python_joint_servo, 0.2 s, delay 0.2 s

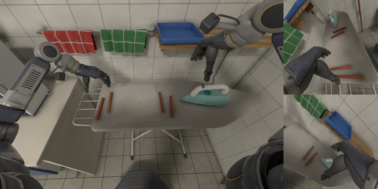R joints 58 95 -45 110 -99 107 -134, 433 -237 1244, 0 0 -100, 100 0 0, 96, tips 15 -12 123, 21 106 124, 4 106 125, -13 107 122, -28 104 102. L joints 48 73 -63 80 94 -87 -44, 523 193 1071, -1 0 -100, -30 95 0, 96, tips 15 9 124, 21 -102 125, 4 -103 125, -12 -103 122, -28 -102 103. Torso joints 637. Base. Camera 111 -5 1493, 64 -4 -77, -7 -100 0
right.servo_j([1.017, 1.658, -0.780, 1.927, -1.731, 1.871, -2.332])
right.gripper.move(0.096)
right.move_thumb(0.015, -0.012, 0.123)
right.move_index(0.021, 0.106, 0.124)
right.move_middle(0.004, 0.106, 0.125)
right.move_ring(-0.013, 0.107, 0.122)
right.move_little(-0.028, 0.104, 0.102)
left.servo_j([0.836, 1.266, -1.095, 1.401, 1.634, -1.511, -0.774])
left.gripper.move(0.096)
left.move_thumb(0.015, 0.009, 0.124)
left.move_index(0.021, -0.102, 0.125)
left.move_middle(0.004, -0.103, 0.125)
left.move_ring(-0.012, -0.103, 0.122)
left.move_little(-0.028, -0.102, 0.103)
torso.move(0.637)
base.move(0.000, 0.000, 0.000)

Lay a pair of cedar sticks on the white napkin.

right.servo_j([1.018, 1.653, -0.784, 1.932, -1.734, 1.869, -2.331])
left.servo_j([0.770, 1.196, -1.147, 1.220, 1.651, -1.527, -1.108])
left.move_index(0.021, -0.103, 0.125)
left.move_ring(-0.013, -0.103, 0.122)
left.move_little(-0.028, -0.102, 0.104)
torso.move(0.639)
